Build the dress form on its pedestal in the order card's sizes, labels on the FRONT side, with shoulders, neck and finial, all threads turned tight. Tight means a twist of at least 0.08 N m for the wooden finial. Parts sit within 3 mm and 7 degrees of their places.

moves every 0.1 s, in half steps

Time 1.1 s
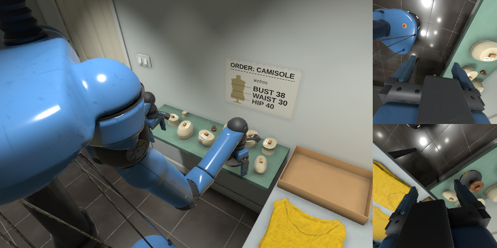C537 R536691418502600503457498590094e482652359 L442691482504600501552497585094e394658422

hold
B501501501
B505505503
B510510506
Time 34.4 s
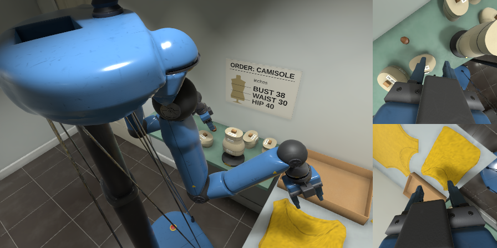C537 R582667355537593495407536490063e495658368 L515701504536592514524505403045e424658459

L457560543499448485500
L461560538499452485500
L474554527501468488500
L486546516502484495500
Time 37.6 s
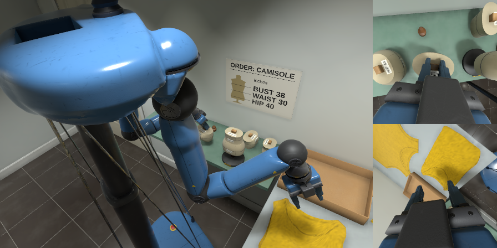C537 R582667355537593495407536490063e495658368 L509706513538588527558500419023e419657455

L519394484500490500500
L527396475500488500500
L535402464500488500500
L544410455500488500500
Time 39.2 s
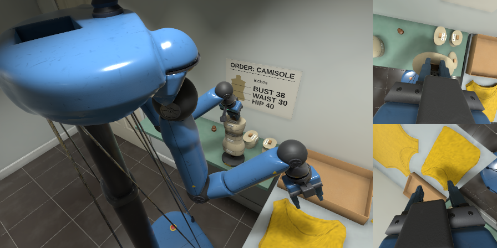C537 R582667355537593495407536490063e495658368 L545667478529588536578500438023e458654460

hold
hold
hold
hold
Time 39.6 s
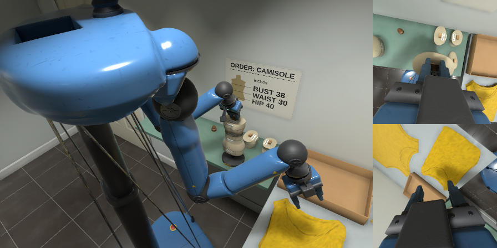C537 R582667355537593495407536490063e495658368 L545667477529588536578500438023e458654460

L500500500
L500504500
L499508498502500499500
L499508498
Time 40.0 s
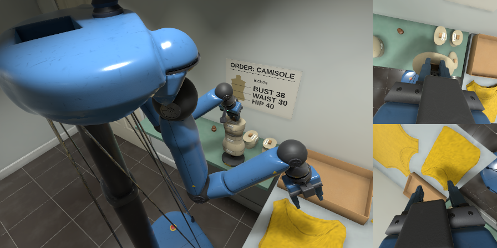C537 R582667355537593495407536490063e495658368 L545669477529588537578500438023e457654460

L500508500
L500508500
L500508500
L500508500
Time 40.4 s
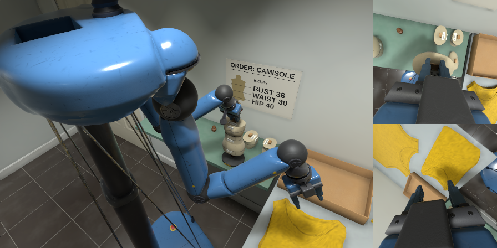C537 R582667355537593495407536490063e495658368 L545671477530588537578500438023e456654460

L498508501
L497508499
L499506498
hold
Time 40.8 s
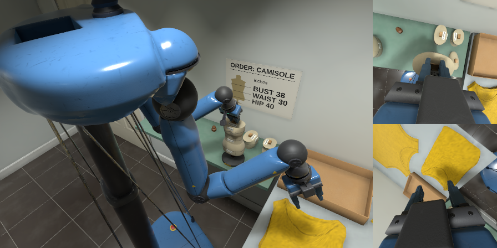C537 R582667355537593495407536490063e495658368 L545672477530588537578500438023e455654460

hold
L500500500500500500510
hold
hold
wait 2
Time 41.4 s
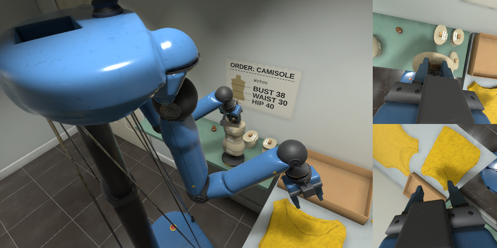C537 R582667355537593495407536490063e495658368 L545672477530588537578500438033e455654460

hold
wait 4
L504474498500500500504
L513454491497500499500
L545458470490496498500
